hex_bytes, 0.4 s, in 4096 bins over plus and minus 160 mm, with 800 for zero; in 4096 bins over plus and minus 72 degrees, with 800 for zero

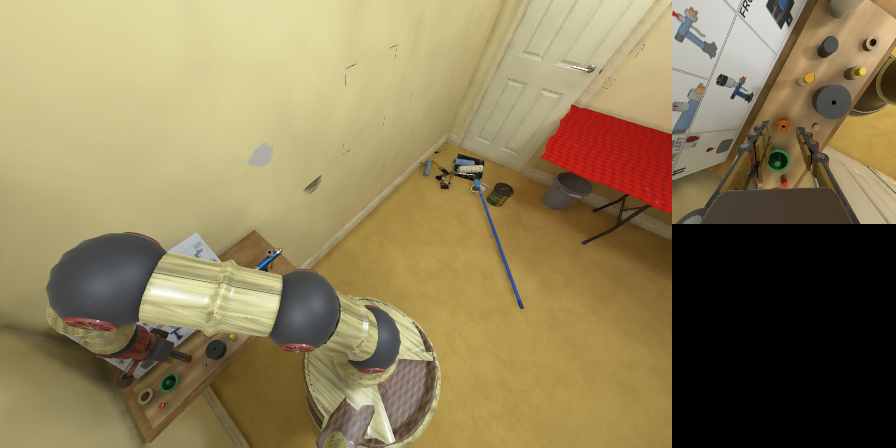R -502 880 123, 0 100 0, 98 0 -18, 40. Base. Camera 956, 0 80 60, 100 -1 0

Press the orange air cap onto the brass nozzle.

8147FC90F8057FF807B2A800800800
